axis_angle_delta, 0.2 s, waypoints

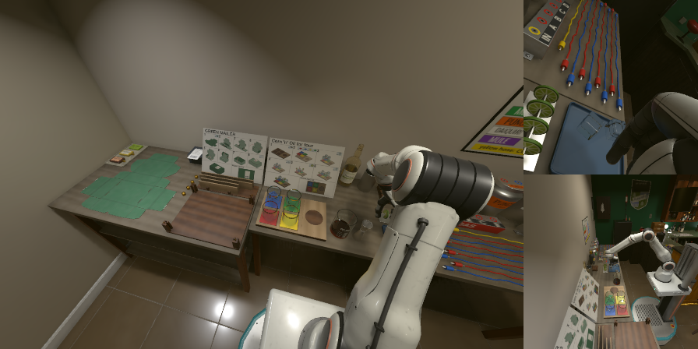R 583 -281 122, -7 2 -100, -34 -94 1, 33, tips 21 29 176, 22 105 178, 9 62 105, -14 57 94, -30 55 85. Base. Camera 22 175 817, 70 17 -69, 24 -97 0

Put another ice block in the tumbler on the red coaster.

position: -1.0 -6.1 -1.0; rotation: -0.30 -0.71 -0.63 3.1; gripper: 3.2; thumb: 0.0 0.0 0.0; index: 0.0 -0.1 0.0; middle: 0.0 0.0 0.0; ring: 0.0 0.0 -0.1; little: 0.0 0.0 0.0
base: 0.0 0.1 0.0
